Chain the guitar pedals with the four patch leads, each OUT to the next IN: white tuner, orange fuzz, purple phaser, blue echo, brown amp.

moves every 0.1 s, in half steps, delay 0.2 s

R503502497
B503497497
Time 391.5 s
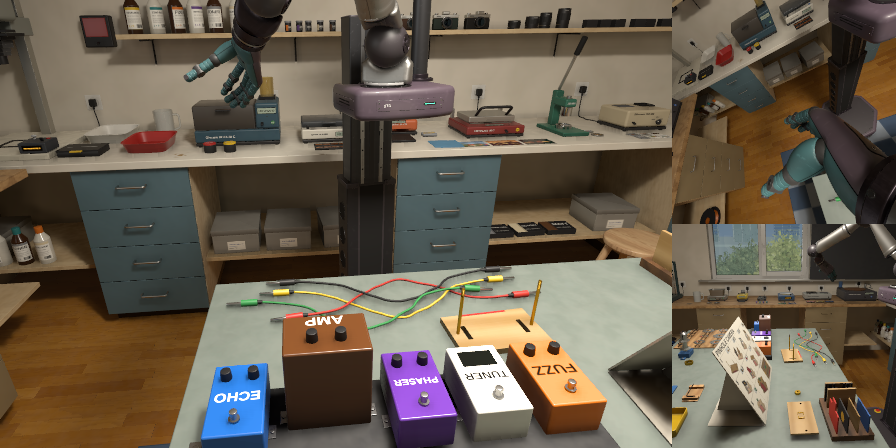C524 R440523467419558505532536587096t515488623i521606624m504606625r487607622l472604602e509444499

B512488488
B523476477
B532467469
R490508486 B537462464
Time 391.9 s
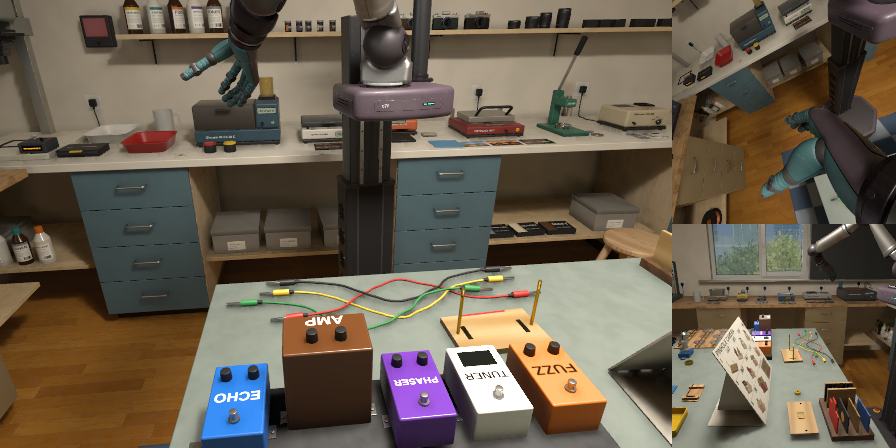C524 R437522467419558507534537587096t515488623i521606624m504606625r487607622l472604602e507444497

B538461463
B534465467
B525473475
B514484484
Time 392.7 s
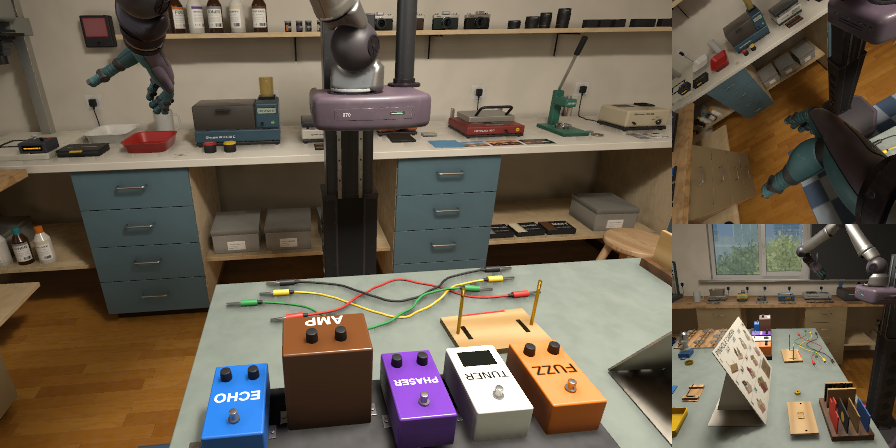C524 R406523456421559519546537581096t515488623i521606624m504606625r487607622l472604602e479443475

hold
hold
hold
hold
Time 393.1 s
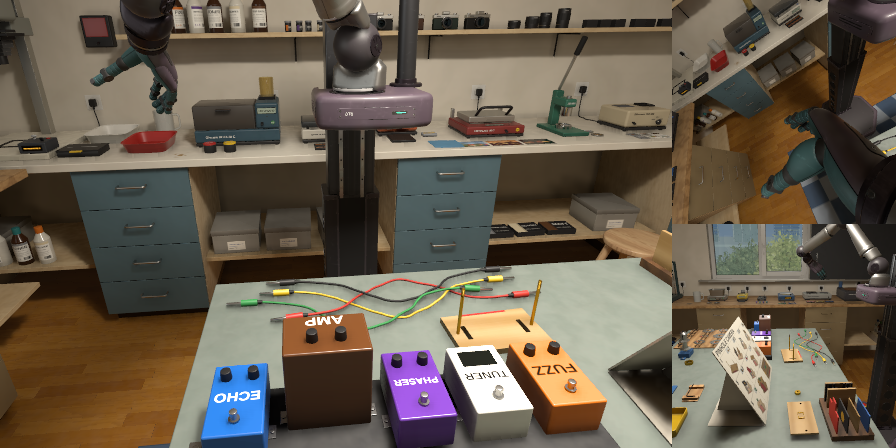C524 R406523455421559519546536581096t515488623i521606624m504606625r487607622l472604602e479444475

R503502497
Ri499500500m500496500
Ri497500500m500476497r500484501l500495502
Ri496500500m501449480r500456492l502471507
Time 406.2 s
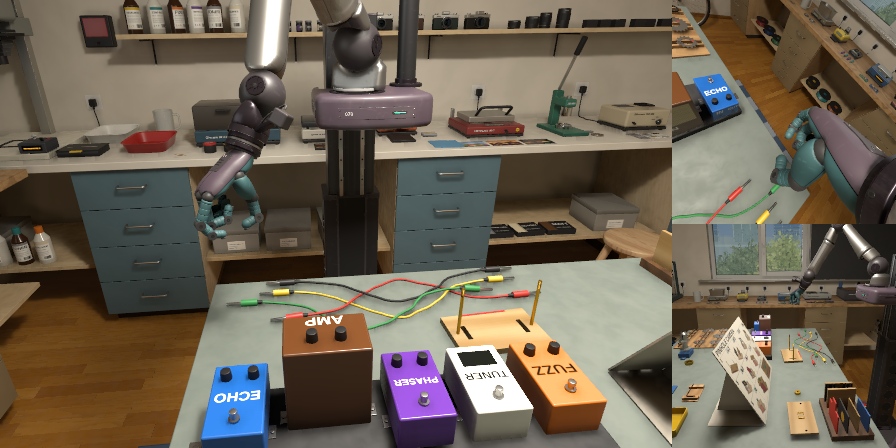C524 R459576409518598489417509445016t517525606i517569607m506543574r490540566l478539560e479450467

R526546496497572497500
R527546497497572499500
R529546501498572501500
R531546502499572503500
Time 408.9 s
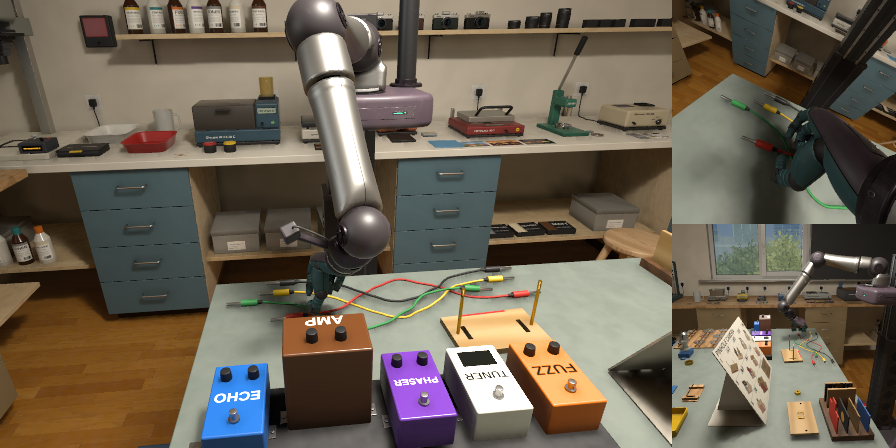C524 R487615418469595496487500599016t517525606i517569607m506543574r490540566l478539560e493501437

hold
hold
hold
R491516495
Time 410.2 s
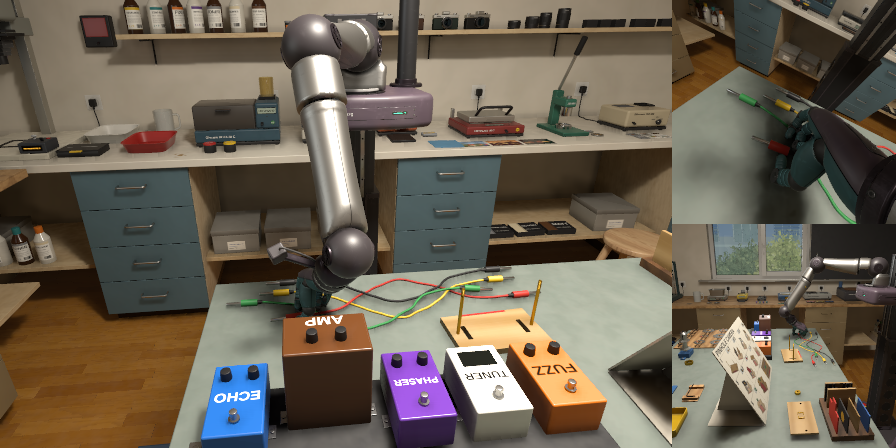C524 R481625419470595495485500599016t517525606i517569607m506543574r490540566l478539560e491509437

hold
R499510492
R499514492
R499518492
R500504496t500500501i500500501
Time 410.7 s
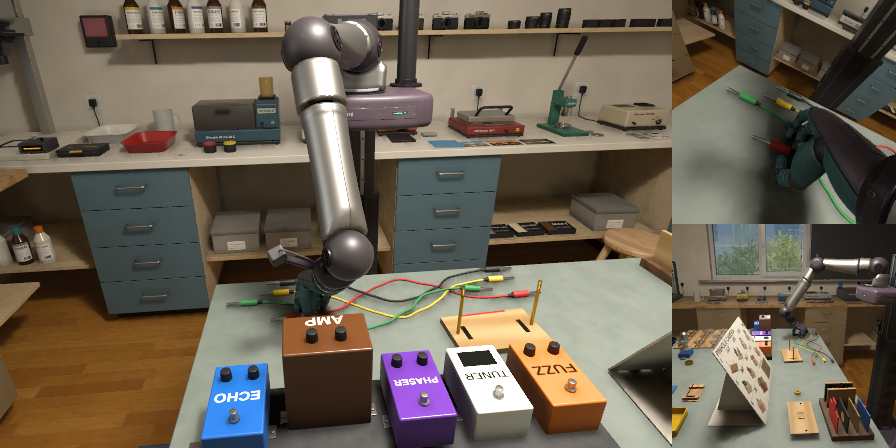C524 R481626419469595495485500599016t517525606i517569607m506543574r490540566l478539560e491509437

R500504494
hold
hold
hold
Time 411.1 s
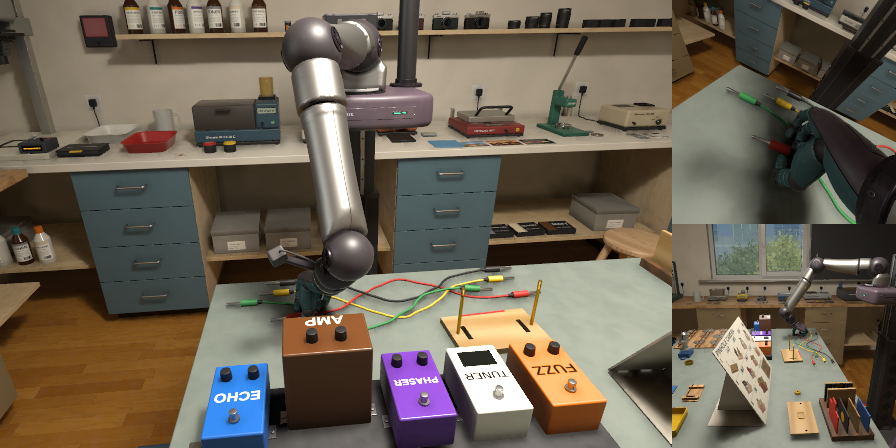C524 R481626419469595495485500599016t517525606i517569608m506543574r490540566l478539560e491510437

hold
Rt500505500i500495500
hold
Ri500495500
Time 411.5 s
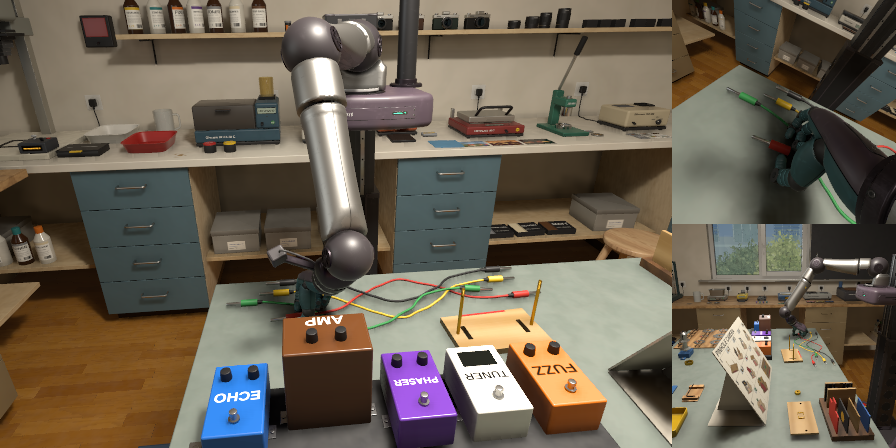C524 R481626419469595495485500599015t517526607i517568608m506543574r490540566l478539560e491510437

Ri501494500
Rt500501500
Rt500502500i501494500
Rt500503500i500494499
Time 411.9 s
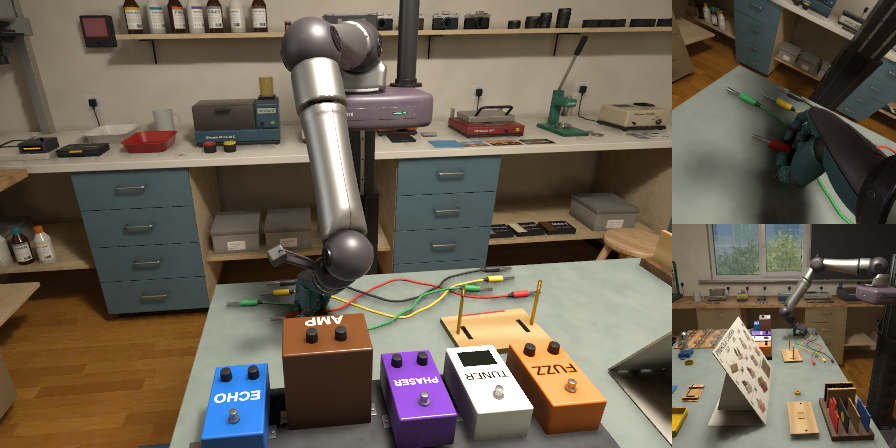C524 R481626420469595495485500599008t517530607i518563609m506543574r490540566l478539560e491509437

Rt500503500i500494499
Rt500503500i501494499
Rt501502498i501496498
Rt502513493i503486492m500500498r500500498l501500498
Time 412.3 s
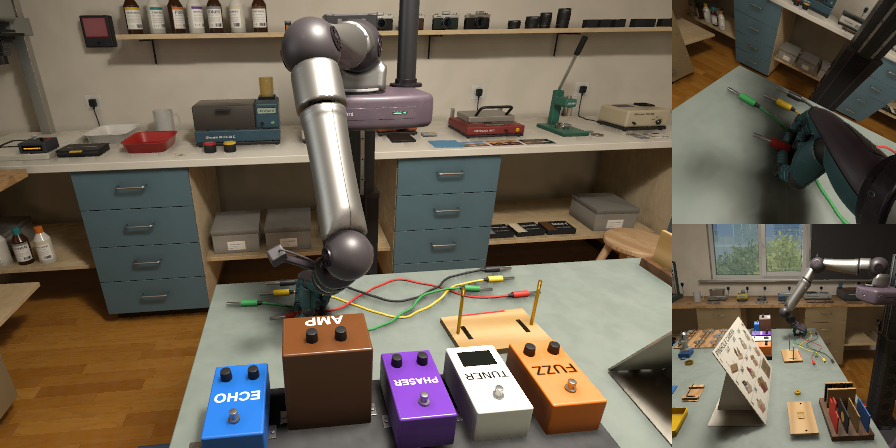C524 R481625420469595495485500599004t517533607i518559609m506543574r490540566l478539560e491509437

Rt503522486i505478484m500500497r500500497
Rt503525484i505476482m500500497r500500497l501500497
R501506491m500500497r500500497
Rm500500497r500500497l501500497
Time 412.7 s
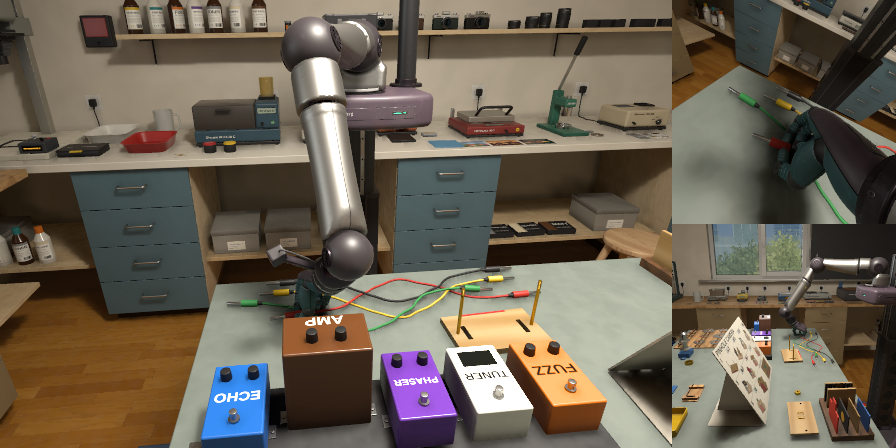C524 R481625420469595495485500599000t518535605i519557607m506543572r490540564l479539558e491509437

Ri505476482m500500497r500500497
Rm500500497r500500497l500500498
Rm500500497r500501497l500500498
R499506492500498500500
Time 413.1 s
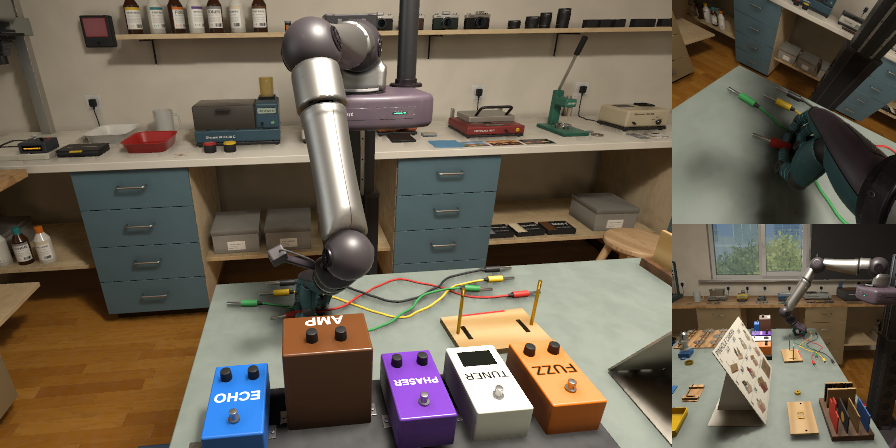C524 R481625420469595495485500599000t518536605i519557608m506543568r490540561l479539555e491509437

R499490492500496500500t504524484m500500497r500501498l500501498
R499472492500494500500
R506454489494486500500
R514446488488478498500m500501499r499501499l500501499
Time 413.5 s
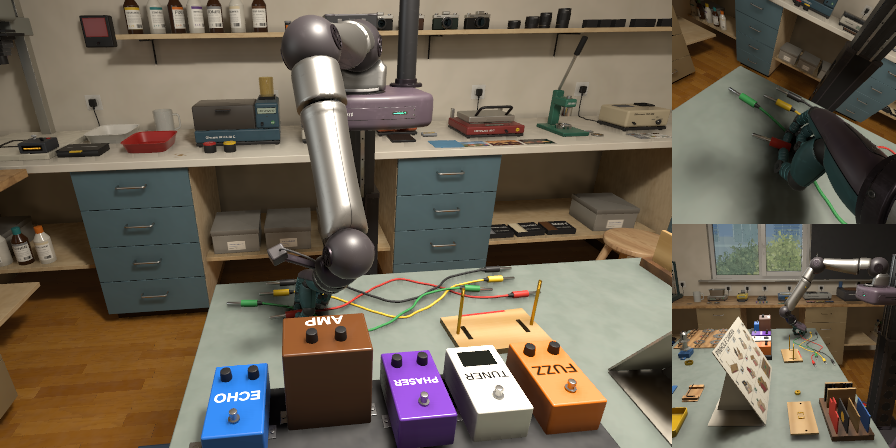C524 R481624419470595495484500599000t518536605i519557608m506543565r490541558l479540553e491509437

R524450484482470499500
R529462481478466498500
R533474480474462500500m500501499r500501499l500501499
R535480479474460500500
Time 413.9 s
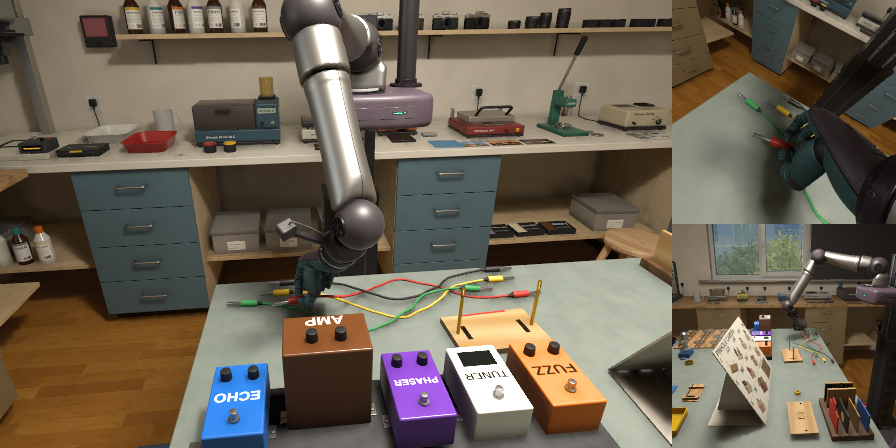C524 R483615418471594484471508595000t518536605i519557608m506544563r490542557l478541551e492497438

R538484478474460500500
R538486476476460499500
R541490474478458500500
R541494474481456501500
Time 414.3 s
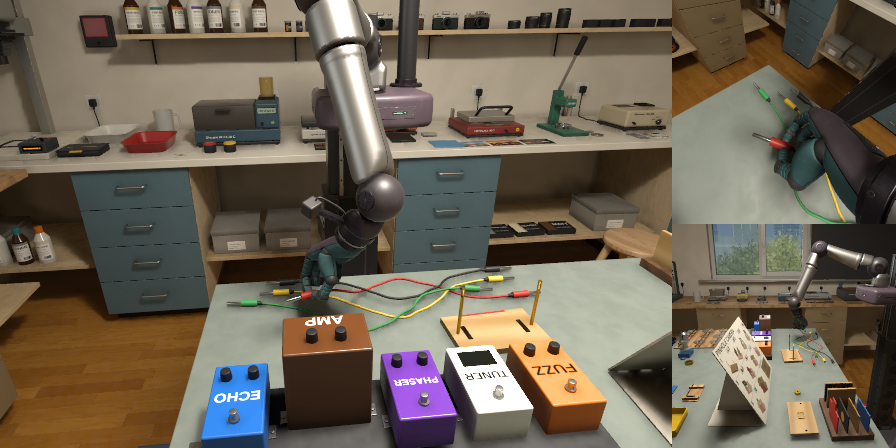C524 R490611414477590464450522584000t518536605i519557608m506545562r490542556l478542551e497486439

R543498473484456502500
R546500470487454501500
R548504469491454499500
R547506467496452500500
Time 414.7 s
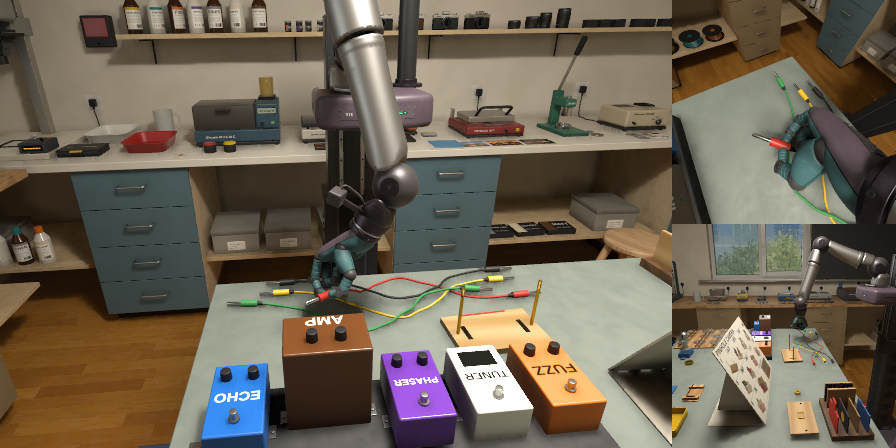C524 R497609410488585449431530566000t518536605i519557608m506545562r490542556l478542551e504481439

R547508467500452500500
R547506467504452498500
R547506467508454499500
R547506467510454498500
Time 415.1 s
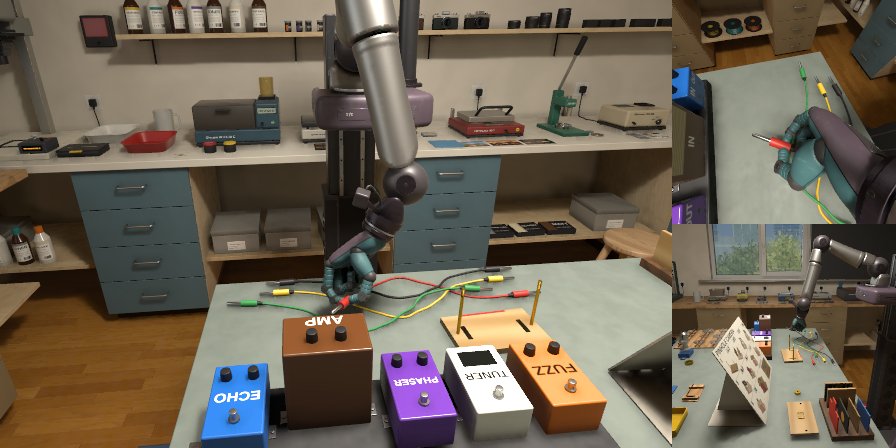C524 R506610405503584446416531544000t518536605i519557608m506545562r490542556l478542551e510479439

R546508466514456496500
R546508466515456494500
R545510462517456493500
R548514458518456490500
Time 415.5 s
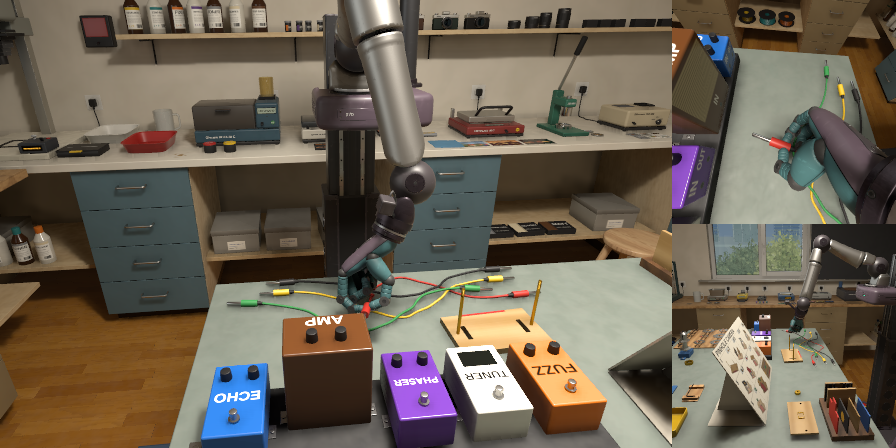C524 R514610401518587455407531522000t518536605i519557608m506545562r490542556l478542551e512479439

R549520451516460491500
R549528447514462492500
R544530449508470492500
R534530456504478494500
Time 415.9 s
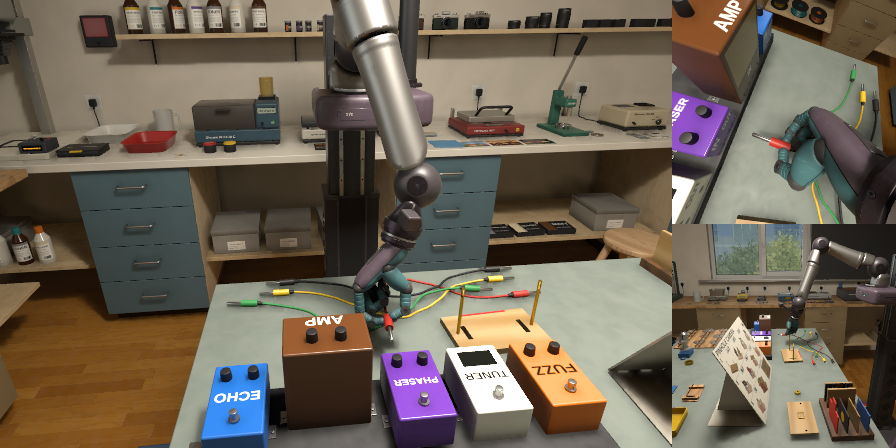C524 R524613395533590472406535500000t518536605i519557608m506545562r490542556l478542551e508484438

R521520467501486497500
R510512478
R505506485
hold
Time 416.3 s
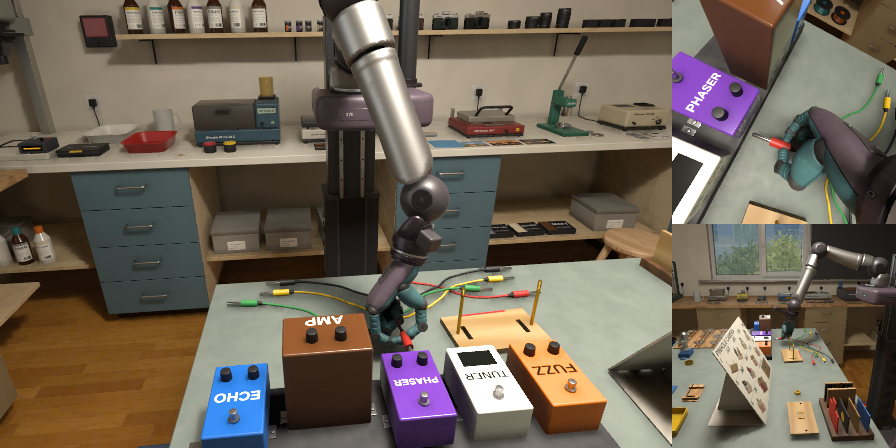C524 R528617391538589477408537491000t518536605i519557608m506545562r490542556l478542551e506489437

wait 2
R500502489500502500500
R499500487500506500500
R500500485498508501500
R499500483497510499500
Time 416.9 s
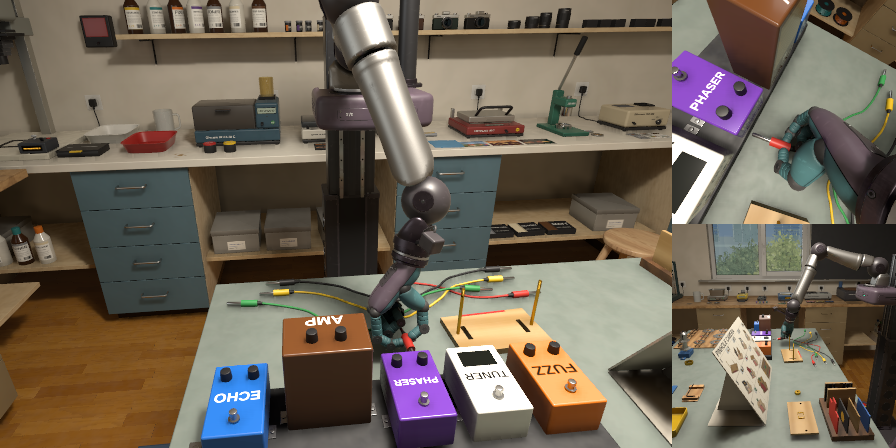C524 R529617390538589477408537491000t518536605i519557608m506545562r490542556l478542551e507489436

R501500482498508501500
R500500480500506500500
R502502478
R502504478
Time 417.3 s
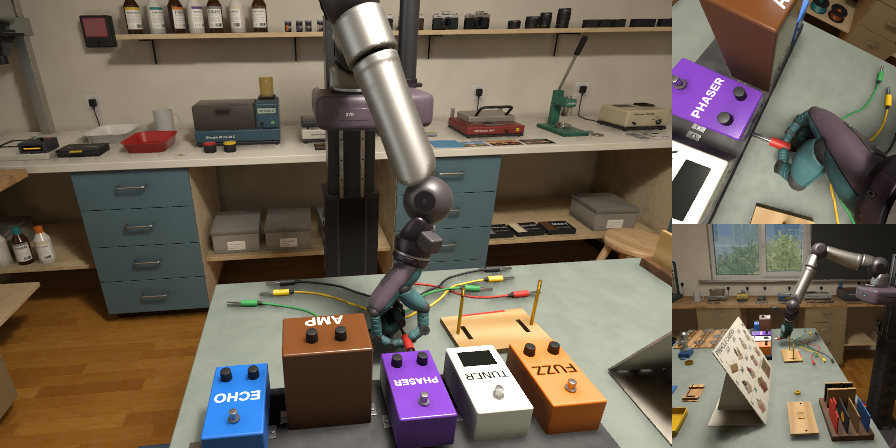C524 R529616388537589474407537496000t518536605i519557608m506545562r490542556l478542551e507490436

R502504478
R502504480
R501504482
hold
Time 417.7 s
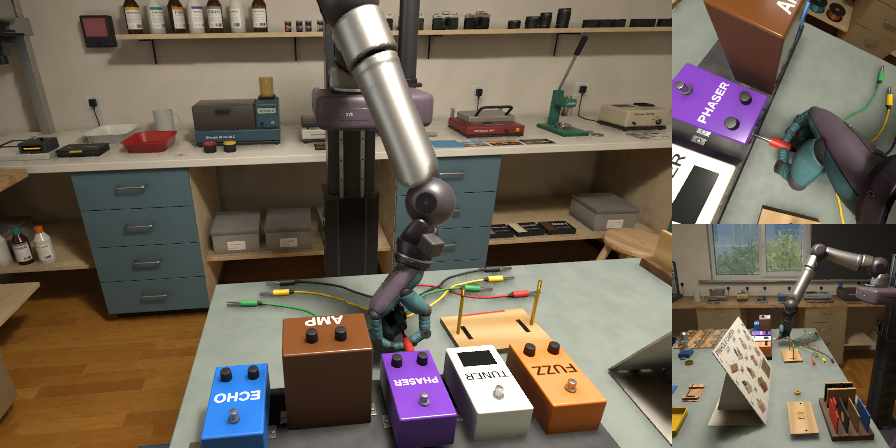C524 R529616386537589474407537497000t518536605i519557608m506545562r490542556l478542551e506491436

hold
hold
R502502484498500501500
R505502476
R507502469
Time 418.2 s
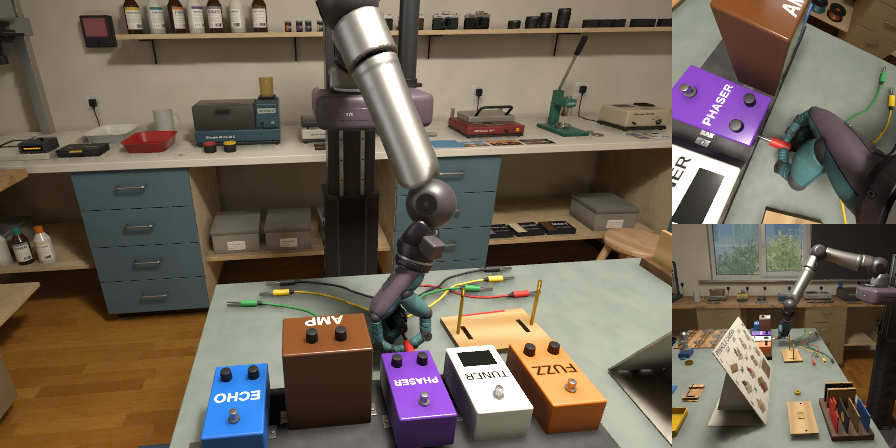C524 R529616385537589474407537497000t518536605i519557608m506545562r490542556l478542551e506492436

R507500465497500499500
R506500463
R506500463
R506500458
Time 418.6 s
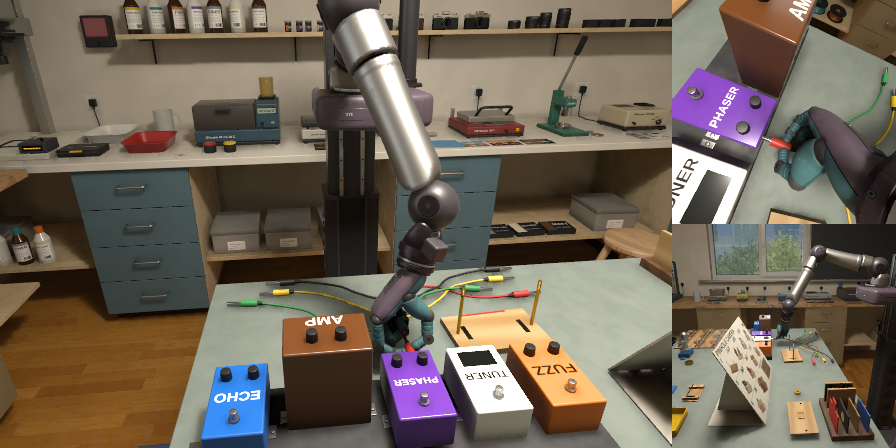C524 R529616382537589473407537497000t517536605i519557608m506545562r490542556l478542551e507493436

R508500456
hold
hold
hold
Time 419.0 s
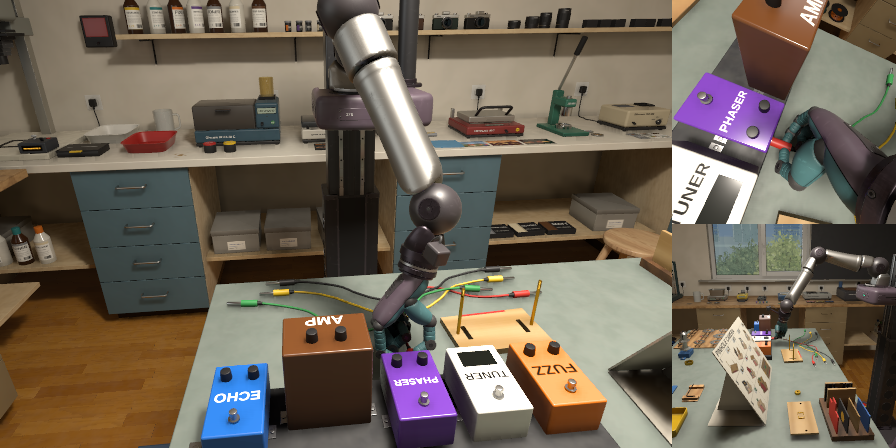C524 R529616379537589473407538497000t517536605i519558608m506545562r490542556l478542551e506495435

hold
R502500484
R501502493
R500502494
hold
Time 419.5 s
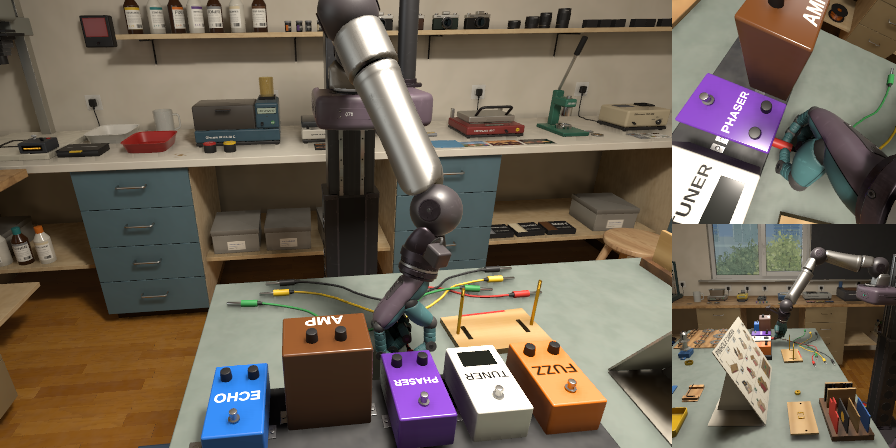C524 R529616379537589472407538497000t516536605i518558608m506545562r490542556l478542551e506495435

hold
hold
R502502488t502513493i503486492
Rt499500500i500499500
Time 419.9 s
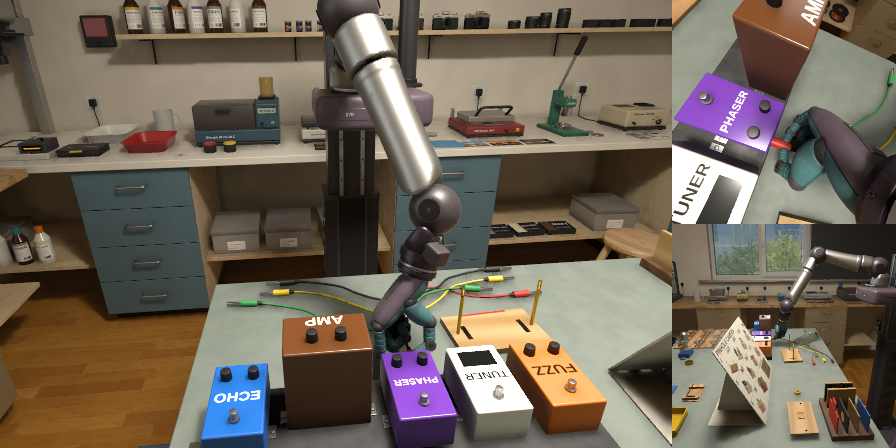C524 R529616379537589472407538497001t517536605i518557608m506545562r490542556l478542551e506495435

R503502486t500498500i500502500
R503500486t500496501i500503500
R499486492t501492500i500508499m500499503r500499502l500499501
R492470501498500501500t500492501i499508499m500499506r500497503l501497503
R480456524495510504500t500497500i499505499r500498506l500499504
R468454544492520508500i499501500m500500506l501499503e522382532
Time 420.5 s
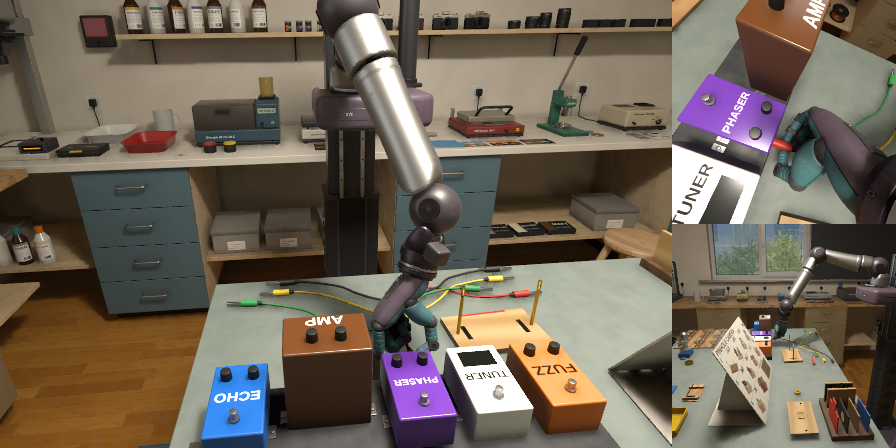C524 R529615379537589472407538496008t517531606i518562608m506545563r490542556l478542551e506494435

R457462557489530509500i500499500m500500506r500500503l501499505
R448474563485536511500r500500502
R438486565486540512500i500499500r500500502l500500504
R432492565488542512500m500500501r500500502l500500502
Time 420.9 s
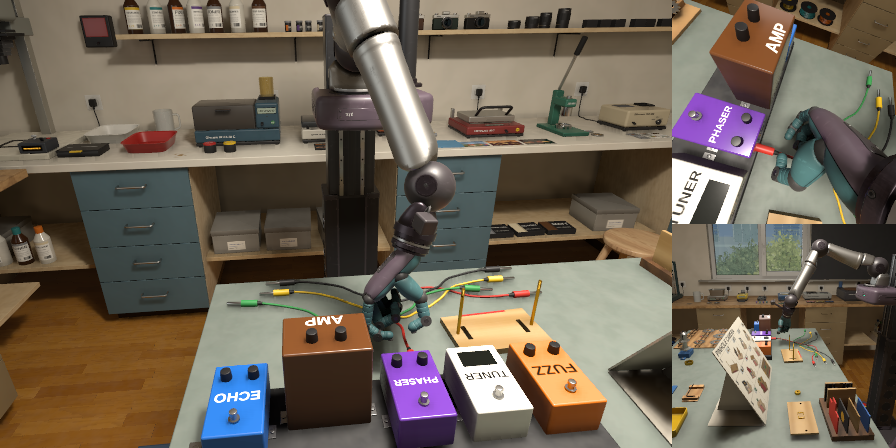C524 R525608385532588465406535503013t517528606i517567608m506544571r490540562l479539556e508483438

R423498560491544510500r500500502
R420504557493546509500r500500502
R415508555497546508500m500500501
R414510553500546506500
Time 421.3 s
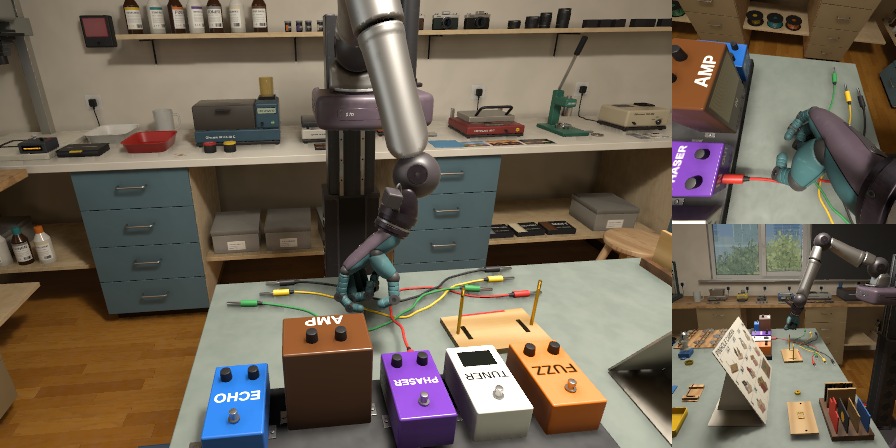C524 R513605397516587453408530523012t517528606i517566608m506544574r490540565l478539559e512476440

R412510554504546505500
R413510551509544505500
R415510551513544505500
R417510550517542504500
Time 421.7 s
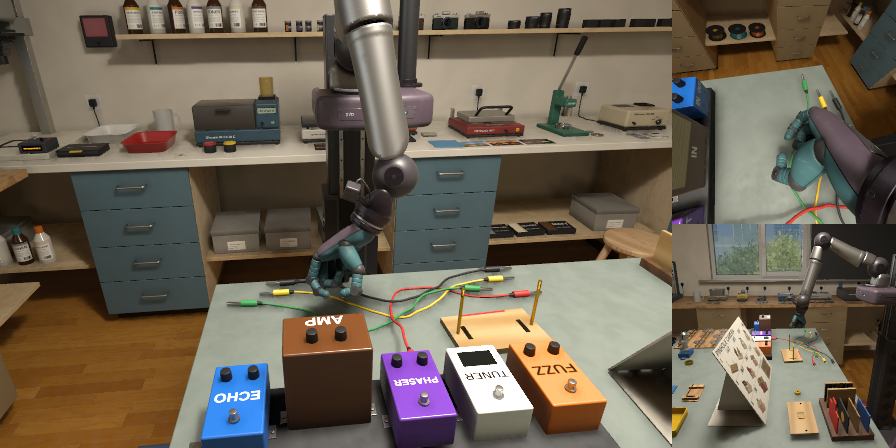C524 R497606407499586450416527547012t517528606i517566608m506544574r490540566l479539559e508476441

R420510546520542502500
R422512546523540503500
R424520542526540504500
R430528540526538504500
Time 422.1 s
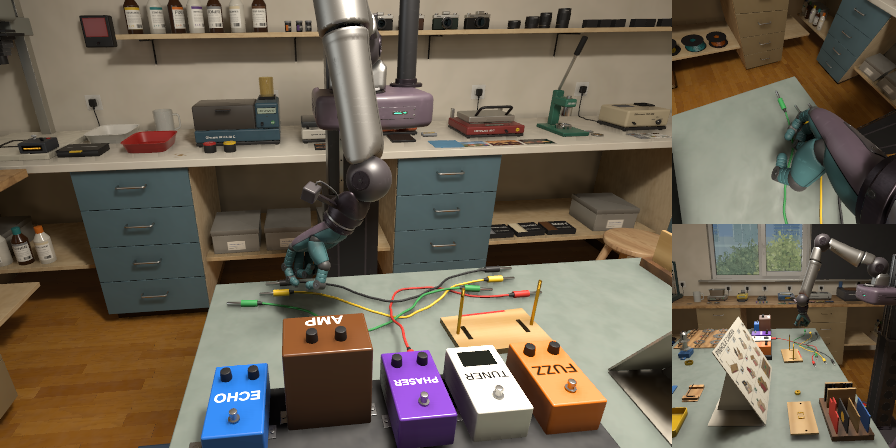C524 R481607418485591461433519571012t517528606i517566608m506544574r490540566l479539559e496478441

R437538535524538505500
R443542530521534504500
R455540523515528505500
R466534516510522502500
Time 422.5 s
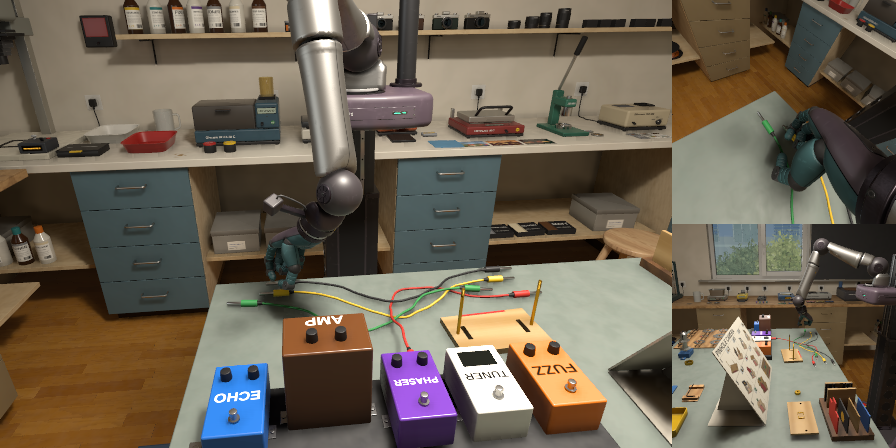C524 R470611426476594477448508585012t517528606i517566608m506544574r490540566l479539559e490484441

R480524508
R489516500503506501500
hold
hold
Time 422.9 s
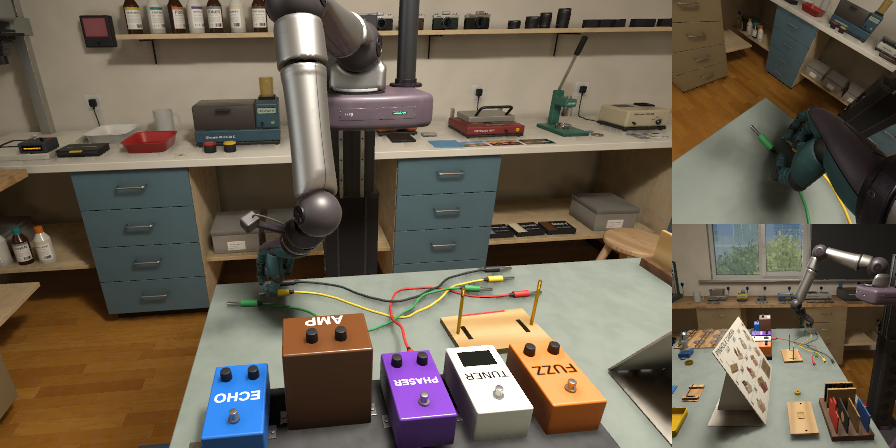C524 R463616430472595488461501592012t517528606i517566608m506544574r490540566l479539559e485491441

hold
R498506494501504502500
R495508493503510501500
R491512493503520501500
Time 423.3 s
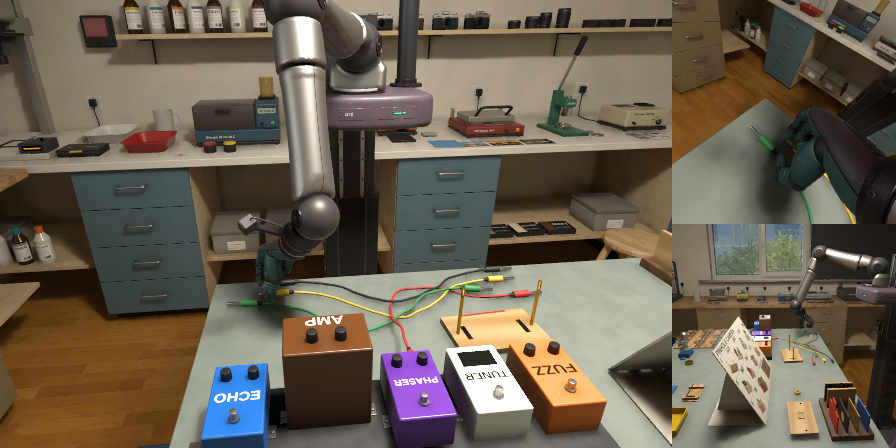C524 R463617431472595488462500592012t517528606i517566608m506544574r490540566l479539559e485492441

R487514490504528500500
R483516490505534502500
R483518490507536501500
R483520490507536501500
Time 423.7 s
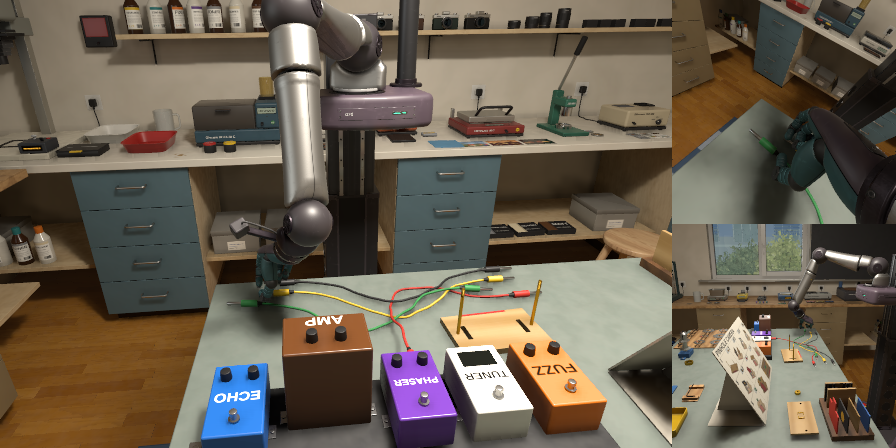C524 R462618431470595494473498596012t517528606i517566608m506544574r490540566l479539559e483495441

R483522490505534502500
R485526491505528502500
R488530492503520501500
R492532492
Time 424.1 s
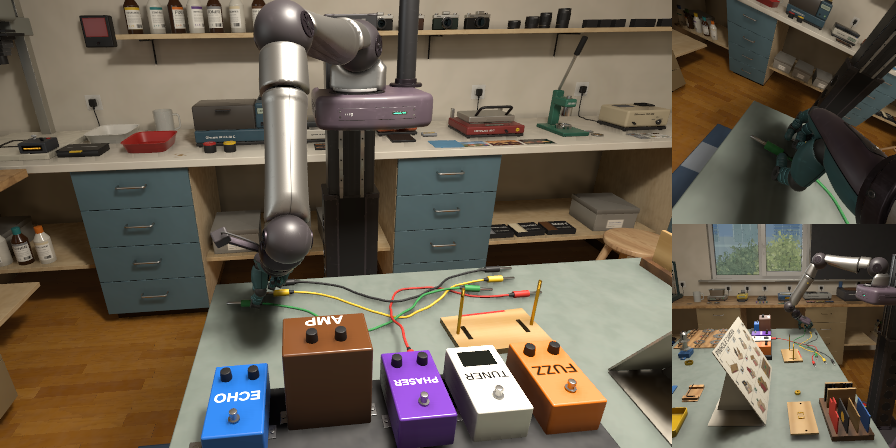C524 R459621430469595504494494600012t517528606i517566608m506544574r490540566l479539559e480503441

R497530493
R499524492
hold
hold
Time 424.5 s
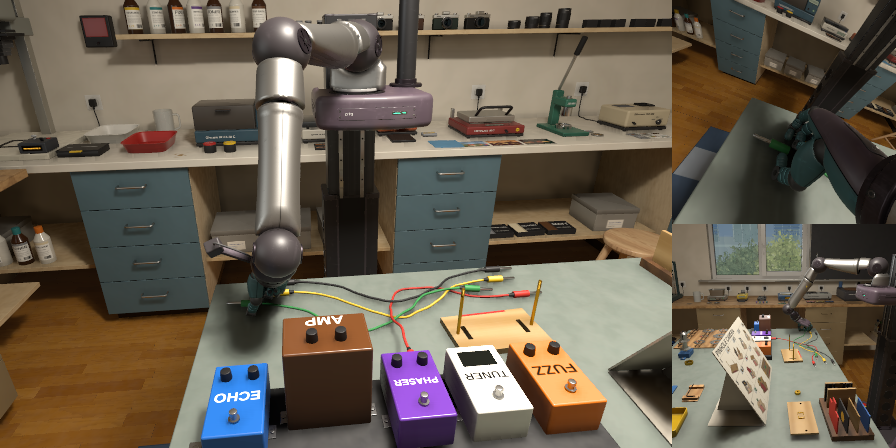C524 R458625430469595507501493600012t517528606i517566608m506544574r490540566l479539559e478509441

hold
hold
Rt501504501i501495500
hold
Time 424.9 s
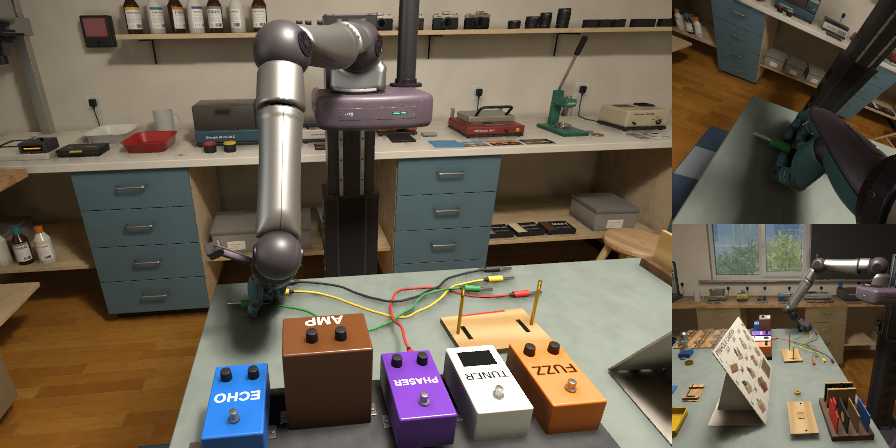C524 R458625430469595506500494600012t517528606i517566608m506544574r490540566l479539559e479510441

R498504494i500495500
Rt500502500i500495500
Ri500495500
Rt500502500i501495500
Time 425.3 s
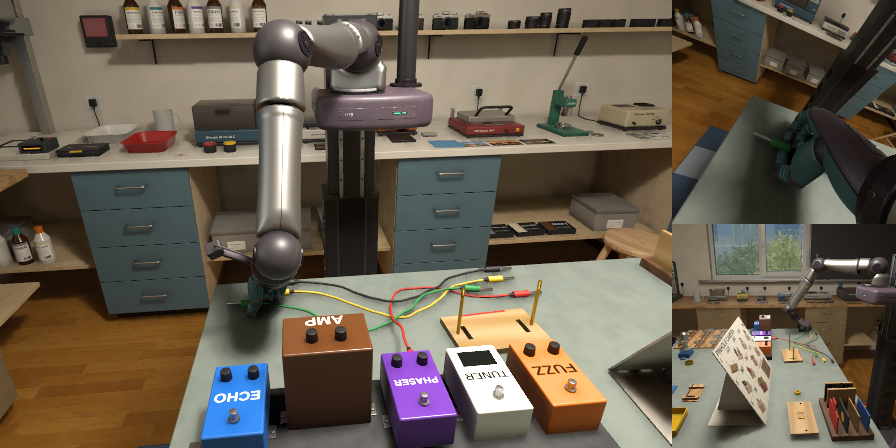C524 R458625430469595506500494600005t518532607i518561608m506544574r490540566l479539559e479510441

Rt500502498i501496497
Rt501513493i502488492m500500497r500501498l500501498
Rt503522486i505481485r500500497l501500497
Rt503523485i505479485m500500497r500500497l501501497
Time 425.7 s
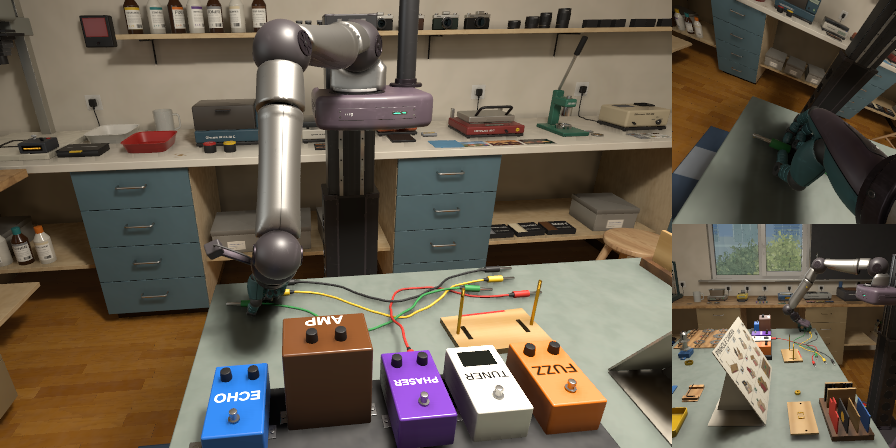C524 R458625430469595506500494600003t518533606i519557607m506544574r490540566l479539559e478510441

Rt503524485i505478484m500500497r500500497l501501497
Ri505477484m500500497r500500497
Rm500500497r500500497l500500498
Rm500500497r500500497l500500498
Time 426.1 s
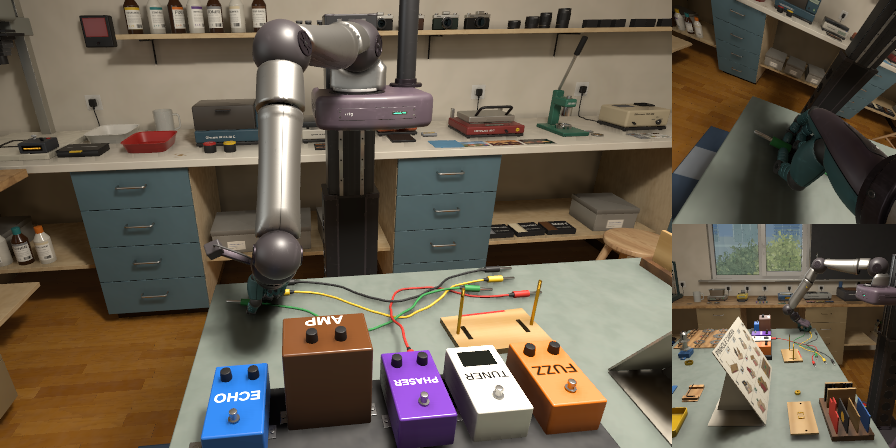C524 R458625430469595506500494600000t518535605i519557607m506544570r490540562l479540556e478510441

R500502494
R500488494501498502500i505477482m500500497r500501497l500501498
R500470494498494501500
R502456488494484500500m500500497l500501498e496396510
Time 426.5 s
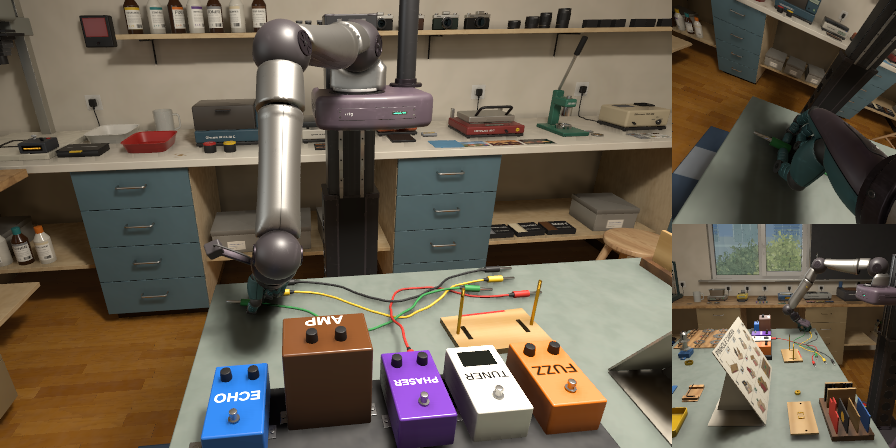C524 R458625430469595506500494600000t518535606i519557608m506544567r490540559l479540553e478510441

R504450483487476501500e503382512
R505458476482470503500m500501498r500501499
R506466474478468505500
R506478472474466506500
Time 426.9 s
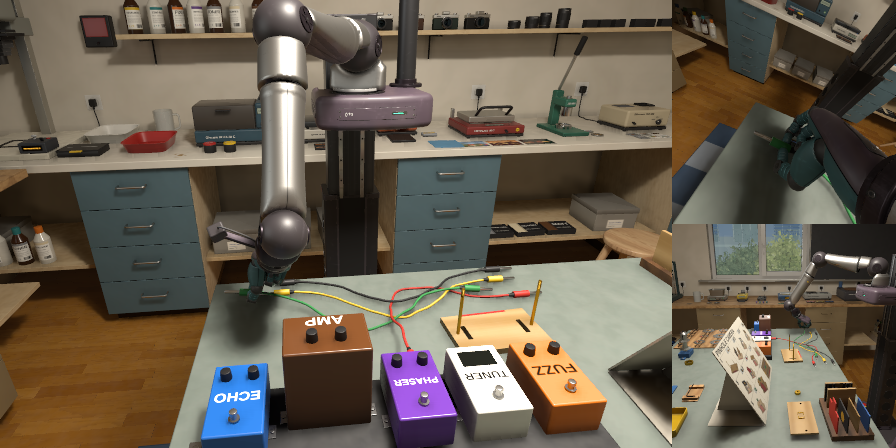C524 R458617429468595499491498600000t518535606i519557608m506544563r490541557l478541551e479501441

R507482469474464506500r499502499
R507486469474462506500
R508488468475462508500
R508490466477462507500
